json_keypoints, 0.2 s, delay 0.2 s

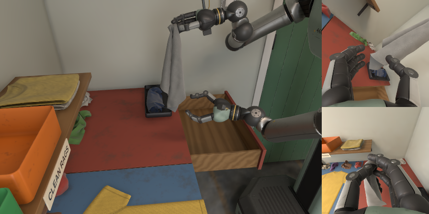R 676 -106 1280, 98 2 -19, 2 -100 0, 0, tips 0 -6 145, 23 -8 142, 0 8 149, -23 -2 144. L 623 18 1007, 91 -42 1, -30 -64 71, 50, tips 0 35 145, 23 -33 147, 0 -33 147, -23 -33 147. Base. Camera 797 797 1511, -5 -84 -54, -100 8 -3
{"right": {"points": [557.9, -108.3, 1302.5, 675.5, -96.0, 1279.6, 675.9, -116.0, 1279.6], "thumb": [0.0, -5.6, 144.9], "index": [23.0, -8.0, 142.4], "middle": [0.0, 8.2, 149.0], "ring": [-23.0, -1.8, 144.0]}, "left": {"points": [514.4, 68.1, 1005.0, 612.9, -4.2, 1031.5, 634.0, 40.3, 982.0], "thumb": [0.0, 34.6, 145.0], "index": [23.0, -32.9, 146.7], "middle": [0.0, -33.0, 146.8], "ring": [-23.0, -32.9, 146.7]}, "base": [0.0, 0.0, 0.000]}

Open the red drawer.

{"right": {"points": [560.4, -100.0, 1320.4, 678.0, -88.0, 1297.4, 678.4, -108.1, 1297.4], "thumb": [0.0, 10.8, 136.0], "index": [23.0, -8.0, 142.8], "middle": [0.0, -7.8, 142.4], "ring": [-23.0, -4.2, 142.8]}, "left": {"points": [510.8, 41.1, 989.9, 603.6, -26.9, 1039.9, 632.0, 9.5, 982.6], "thumb": [0.0, 36.1, 145.0], "index": [23.0, -34.4, 146.7], "middle": [0.0, -34.8, 146.8], "ring": [-23.0, -34.7, 146.7]}, "base": [-0.1, 0.0, 0.000]}
